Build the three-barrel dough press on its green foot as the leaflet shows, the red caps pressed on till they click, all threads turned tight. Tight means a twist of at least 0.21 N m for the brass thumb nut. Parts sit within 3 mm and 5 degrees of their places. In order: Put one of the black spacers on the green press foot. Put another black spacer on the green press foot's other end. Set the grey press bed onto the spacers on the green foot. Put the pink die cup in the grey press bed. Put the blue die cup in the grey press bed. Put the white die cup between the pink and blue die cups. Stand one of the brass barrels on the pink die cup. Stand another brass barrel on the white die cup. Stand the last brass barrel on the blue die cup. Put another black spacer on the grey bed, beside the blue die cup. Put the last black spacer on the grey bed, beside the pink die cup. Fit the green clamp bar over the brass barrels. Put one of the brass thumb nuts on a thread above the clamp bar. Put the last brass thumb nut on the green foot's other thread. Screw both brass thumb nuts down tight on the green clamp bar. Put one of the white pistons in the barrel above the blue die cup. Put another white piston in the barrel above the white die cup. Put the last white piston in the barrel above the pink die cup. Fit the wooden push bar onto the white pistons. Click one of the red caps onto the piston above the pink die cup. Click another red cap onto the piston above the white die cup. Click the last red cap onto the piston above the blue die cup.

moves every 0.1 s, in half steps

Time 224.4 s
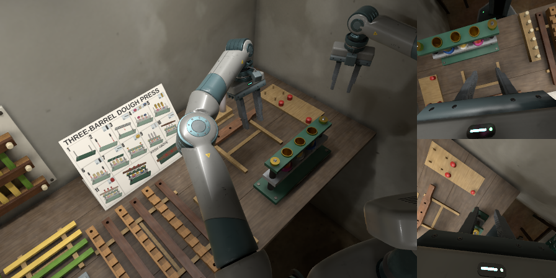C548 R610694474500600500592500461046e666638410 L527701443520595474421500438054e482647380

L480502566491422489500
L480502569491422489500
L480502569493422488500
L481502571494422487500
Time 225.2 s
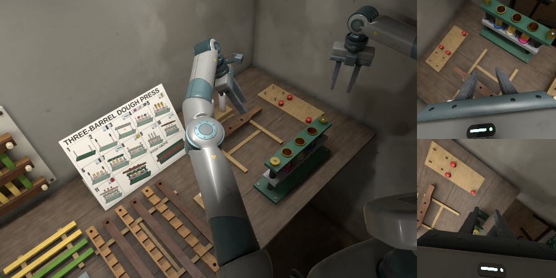C548 R610694474500600500592500461046e666638410 L520702467547588498496499400054e487655384

L475502576503422485500
L474500574506422485500
L472500576506422485500
L471500577508420485500
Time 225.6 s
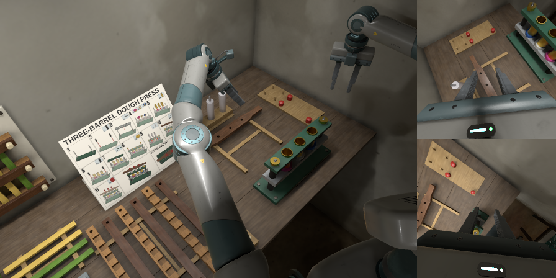C548 R610693474500600500592500461046e666638410 L516702480550584521539499408054e479656381

L471500577508420485500
R500498497 L468500577511420485500
L468500577513422487500
L465502576514422488500
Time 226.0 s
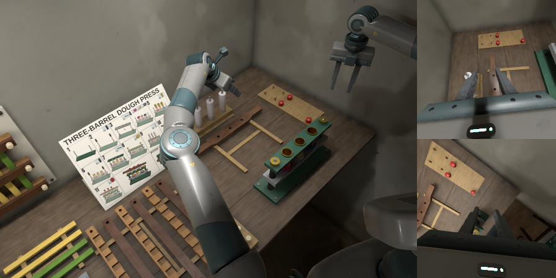C548 R610694474500600500592500461046e666638410 L511703493541579545574500433054e471656378

L465506576514422491500e507480496
L462512576515422493500
L463520571516424494500
L463528565516430497500
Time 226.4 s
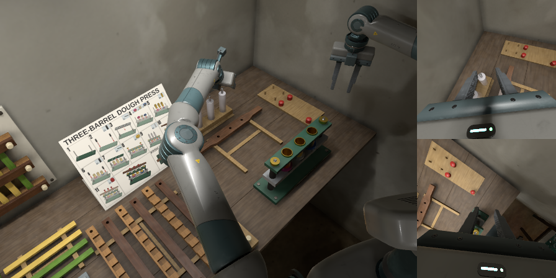C548 R610694474500600500592500461046e666639410 L505706505521574564595500470054e472652377

L470540551513442497500
L476548536510458499500
L484544521507472499500
hold
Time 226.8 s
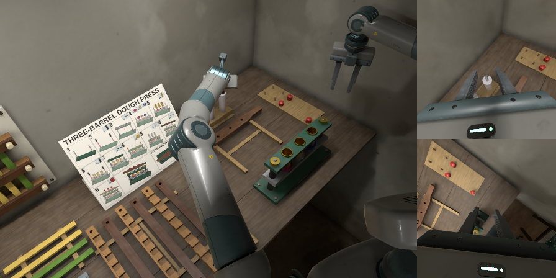C548 R610694474500600500592500461046e666639410 L502713511506570571600500493054e479652380

L496512501
hold
hold
hold
hold
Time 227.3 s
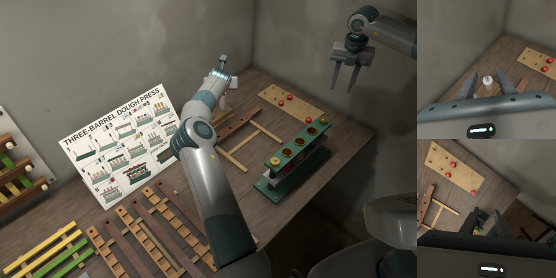C548 R610694474500600500592500461046e666638410 L501714512504570572600500494054e480652381

hold
L500498494
hold
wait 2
L498520494
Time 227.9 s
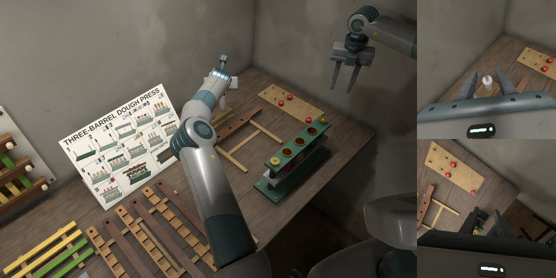C548 R610694474500600500592500461046e666639410 L501714512504570572600500494054e480652381

L499540493
L499558493
L499556496
L499542496
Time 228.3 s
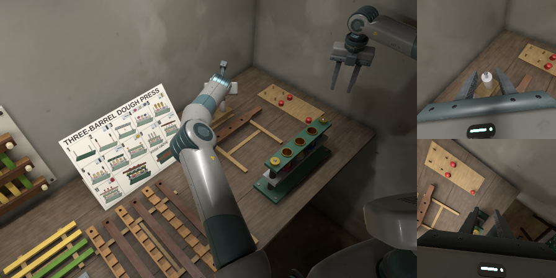C548 R610694474500600500592500461046e666639410 L501721511504570572600500494054e480655381

hold
hold
hold
hold
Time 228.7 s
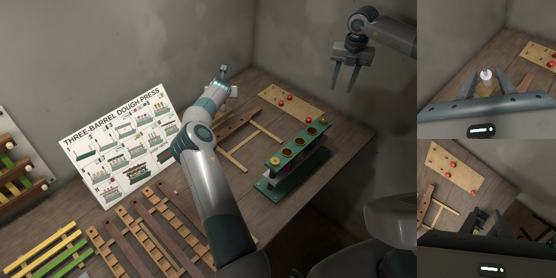C548 R610694474500600500592500461046e666638410 L501725511504570572600500494054e480657382

L499498496500500500460
L499500496500500500460
L500498494500500500460
hold
L499494496
L499488496
L499464496500500500464
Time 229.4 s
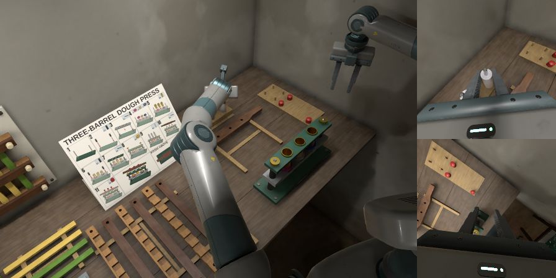C548 R610694474500600500592500461046e666639410 L501724511504570571600500494031e480657382

L499434496
L500410494
L505404491
L522416476
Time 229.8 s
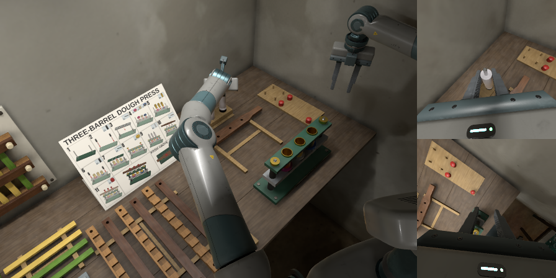C548 R610694474500600500592500461046e666638410 L502713511504570571600500494031e479651380

L542430457
L573438431e498418470
L596440406e495414465
L613438392e499414462
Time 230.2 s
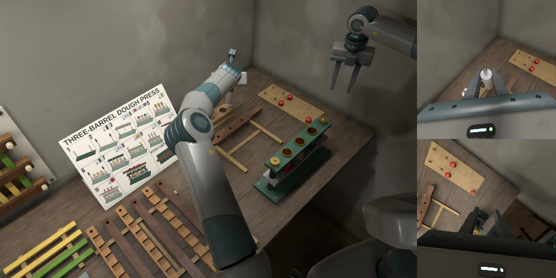C548 R610694474500600500592500461046e666639410 L511703503504570572600500494031e479638375

L621438386500500500500e510416463
L625440385e526414465
L627442383e539414465
L628442382e549416465
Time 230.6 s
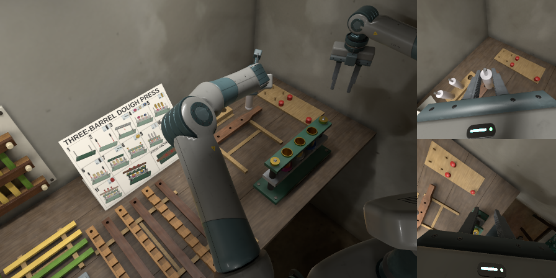C548 R610693474500600500592500461046e666638410 L531694485504569572600500495031e481623369

L628444382e557422465
L625444382e563426466
L625448382e568432466
L627450381e573436465
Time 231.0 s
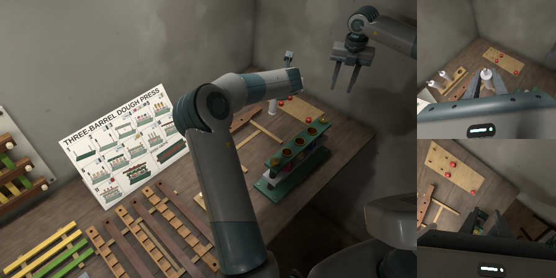C548 R610694474500600500592500461046e666638410 L551685467504569572600500494031e491609362

L628456382e580442467
L624466386e581448469
L613478395e580458474
L588500415
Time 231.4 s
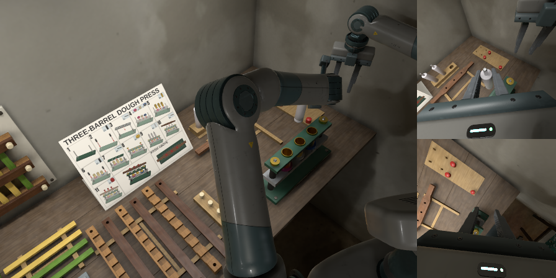C548 R610693474500600500592500461046e666638410 L571679449504569572600500495031e503600356

L561514439
L533518465
L514510483
hold
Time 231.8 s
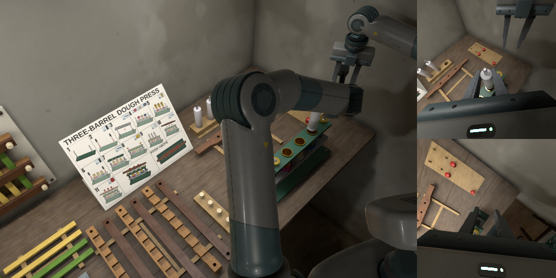C548 R610694474500600500592500461046e665638410 L579681442504570572600500494031e510598355

hold
hold
hold
hold
hold
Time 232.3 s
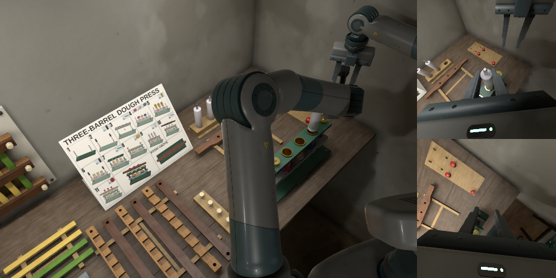C548 R610694474500600500592500461046e665638410 L580682442504570572600500494031e510598355

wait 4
L497498497
L498502494
L498506494
L498508494
L499510496
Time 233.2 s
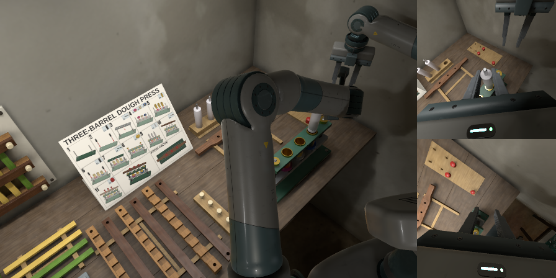C548 R610694474500600500592500461046e665638410 L579683442504570572600500494031e510598356

L499510496
L499508496
L499504496
hold
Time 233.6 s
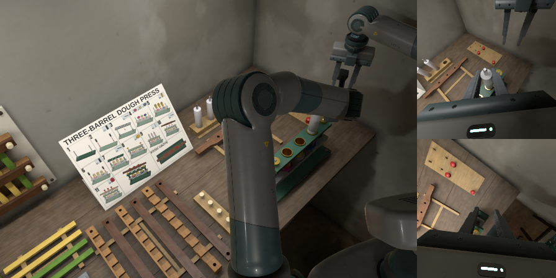C548 R610694474500600500592500461046e665638410 L580684442504570572600500494031e510599356

hold
hold
L497518497
L497538497
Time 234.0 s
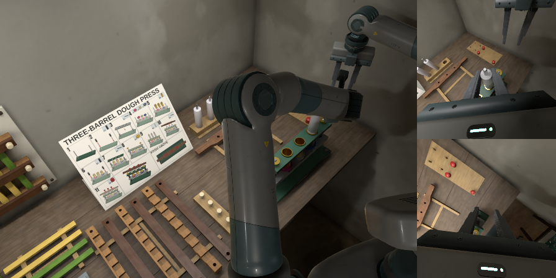C548 R610694474500600500592500461046e665638410 L579686441504570572600500494031e510599356

L497558497e515524524
L500566497
L499570496
L500570494
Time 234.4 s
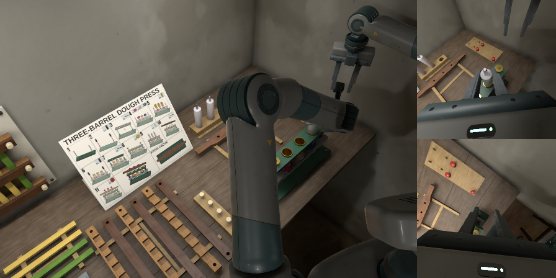C548 R610694474500600500592500461046e665639410 L580697442504570572600500494031e512603360

L497562497
L497550497e512530527
L497530497
L499514496
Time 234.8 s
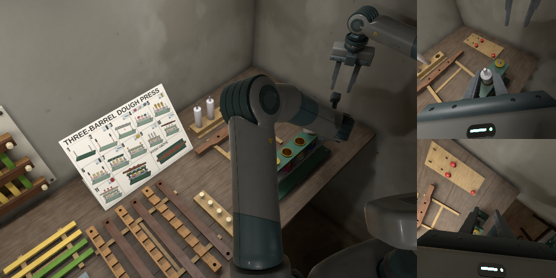C548 R610694474500600500592500461046e665638410 L579705442504570572600500494031e514607364

hold
hold
hold
L499502498498500501523
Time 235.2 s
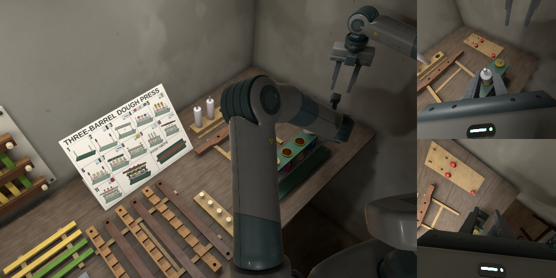C548 R610694474500600500592500461046e665638410 L579705441504569572600500494032e514607364

L499504498
L499502498500500500500
L499492496
L499464496
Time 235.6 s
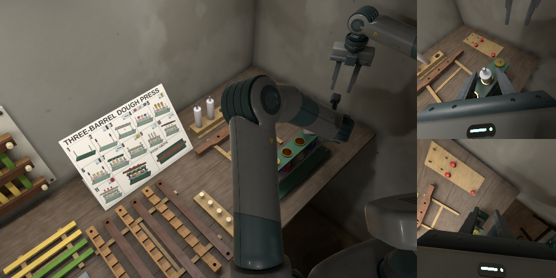C548 R610694474500600500592500461046e665639410 L580705442504570572600500494054e514608365

L497434497e491472474
L493418501e486464468
L485416507
L461430522497500500500
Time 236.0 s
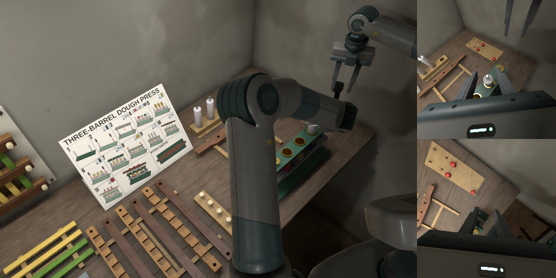C548 R610693474500600500592500461046e665638410 L578693442504570572600500494054e512602360

L431448542
L396472563494500500500e416516503
L371490580494500500500
L356504587494500500500
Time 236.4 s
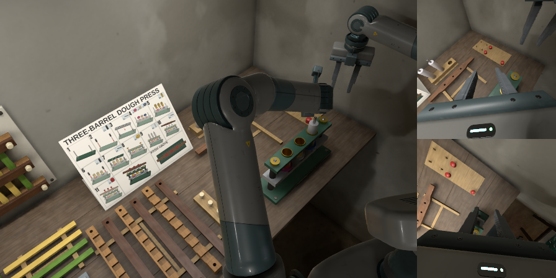C548 R610694474500600500592500461046e665639410 L563689452504572569600500494054e500603359

L352512591493500501500
L352520591e407562523
L350526592494500502500e417566525
L352528591496500501500e422572526
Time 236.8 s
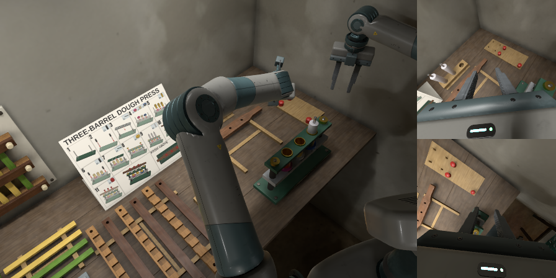C548 R610694474500600500592500461046e666639410 L539692467504575566600500494054e484612362

L352530591494500500500e429580528
L352534591494500500500e435590531
L352536591494500500500
L353540589496500501500
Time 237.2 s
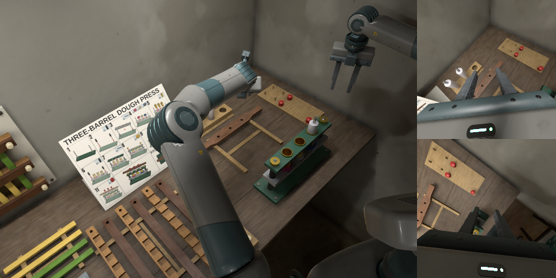C548 R610694474500600500592500461046e666639410 L516698482504577563600499494054e473625366

L355546588496500501500
L362556582496498501500
L374564574496498501500
L404568557
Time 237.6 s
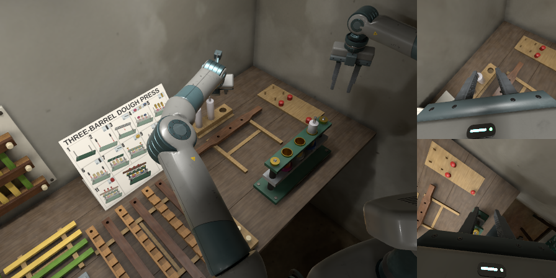C548 R610694474500600500592500461046e666639410 L494707496504579561600499494054e468641372

L433564538498500501500
L464544520
hold
hold
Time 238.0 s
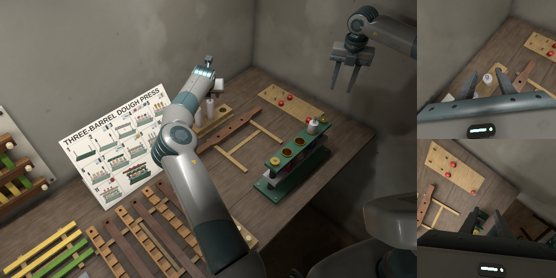C548 R610694474500600500592500461046e666638410 L488714500504580560600500494054e468651375

L500500497
hold
hold
hold
hold
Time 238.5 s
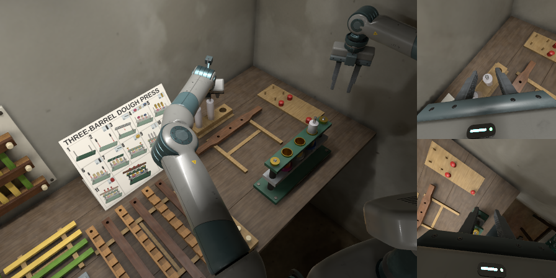C548 R610694474500600500592500461046e666638410 L488714500503580560600500494054e468651375

L502496496
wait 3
L499520496
L500542497
L499560496
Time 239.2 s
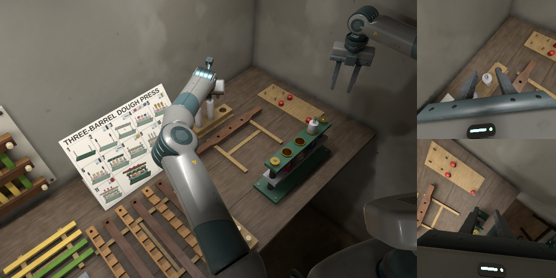C548 R610693474500600500592500461046e666638410 L488717500503580560600500494054e468652375

L500558497
L500540497
hold
hold
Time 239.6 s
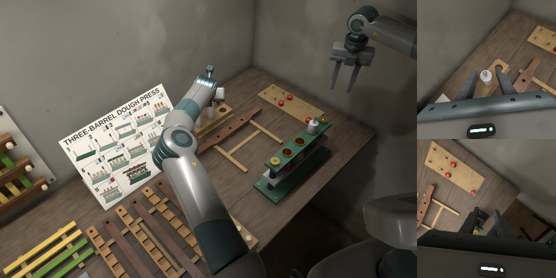C548 R610694474500600500592500461046e666639410 L488725500503580560600500494054e468656376

hold
L499498496
hold
L499498496500500500460
L499500496500500500460
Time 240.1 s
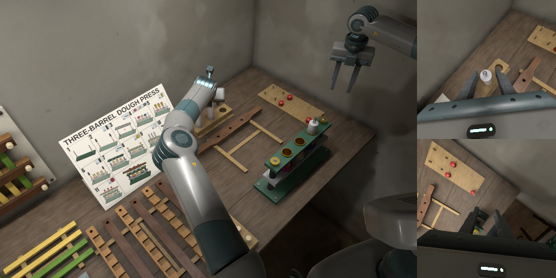C548 R610694474500600500592500461046e666638410 L488725500503580560600500494036e468656376

L500498497500500500464
hold
L500496497
hold
L499478496
L499448496
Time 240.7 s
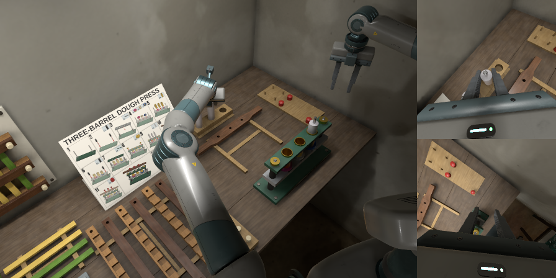C548 R610694474500600500592500461046e666639410 L488725500503580560600500494031e468656376

L499420496
L500404494
L513410484
L533424467e504444483
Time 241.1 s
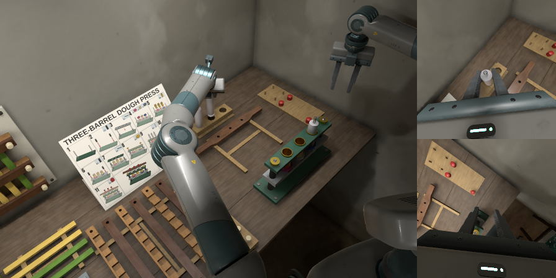C548 R610693474500600500592500461046e666638410 L488712499503580560600500494031e468649375

L560436441
L587438417
L607438397
L618438388
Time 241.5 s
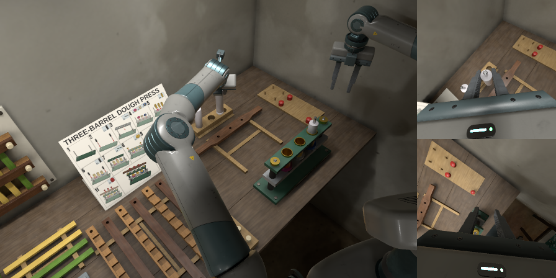C548 R610694474500600500592500461046e666639410 L500702489503579561600500494031e467635368

L624440383
L624442383e535406460
L625444382
L625444382
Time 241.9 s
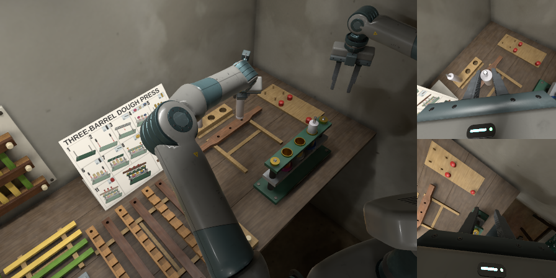C548 R610694474500600500592500461046e666639410 L520693471503579561600500494031e471619361

L627444381
L628446382e564422464
L628448382e571426464
L630454381e578430463
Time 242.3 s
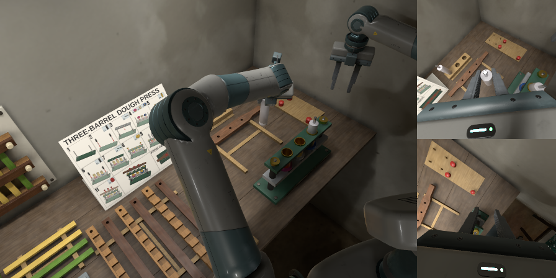C548 R610694474500600500592500461046e666638410 L541684453503579561600500494031e481605354

L627460383
L622470387
L601488402
L576508426
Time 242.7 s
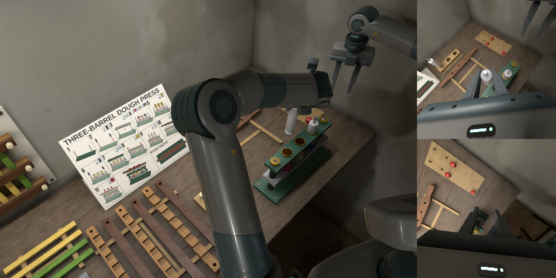C548 R610694474500600500592500461046e665639410 L560679435503580561600500494031e493595348

L547518453
L523516475
hold
hold
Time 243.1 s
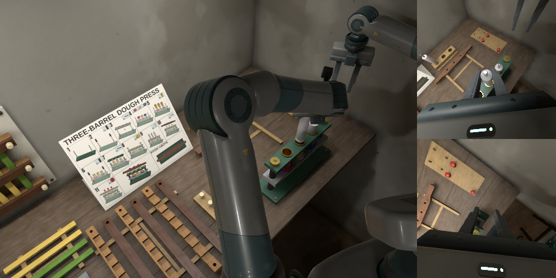C548 R610694474500600500592500461046e665639410 L567682430503580560600500494031e498593347

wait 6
L497498497
hold
hold
L497500497
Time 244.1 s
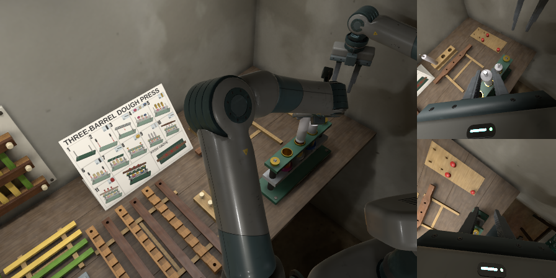C548 R610694474500600500592500461046e665639410 L567682430503580560600500494031e498594348

L497502497
L497506497
L497508497
L497510497
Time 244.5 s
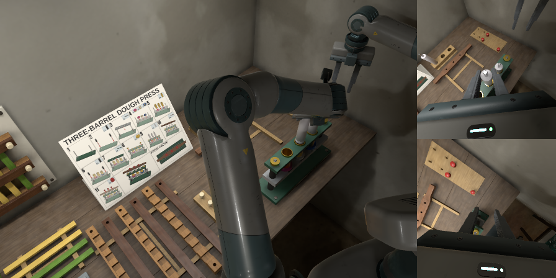C548 R610694474500600500592500461046e665639410 L566683430503580560600500494031e498594348

L499510498
L499508498
hold
hold
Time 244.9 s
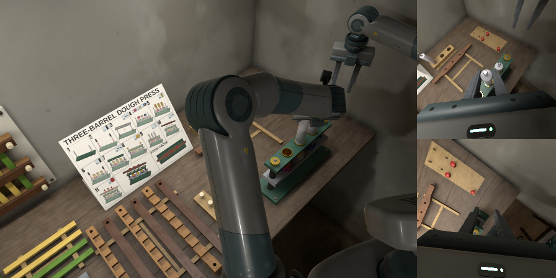C548 R610694474500600500592500461046e665639410 L566685430503580560600500494031e498594349

hold
hold
L497516497e511502507
L499536496e516508516
L499558496e519514523
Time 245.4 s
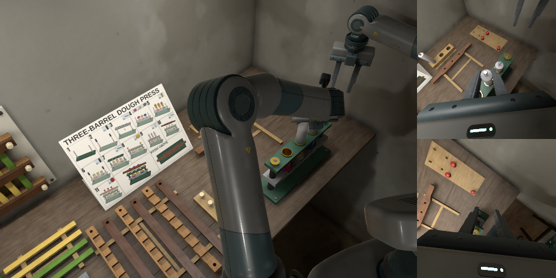C548 R610693474500600500592500461046e665639410 L566688430503580560600500494031e499594349

L499568496
L497572497
L499570496
L497562497
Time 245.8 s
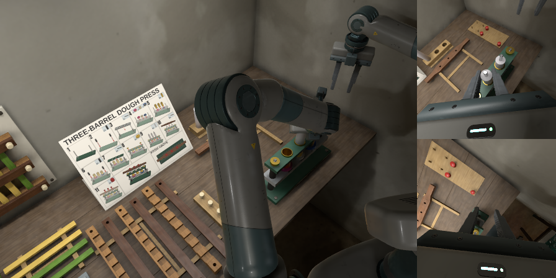C548 R610694474500600500592500461046e665639410 L566700430503580560600500494031e502598354

L499548496
L499530496
hold
hold
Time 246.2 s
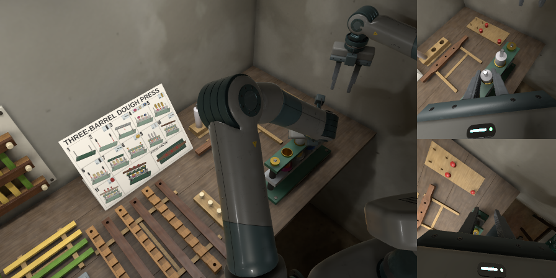C548 R610694474500600500592500461046e665639410 L566705430504580561600500494031e503601357

hold
hold
L499504498500500500523
Le508502504
hold
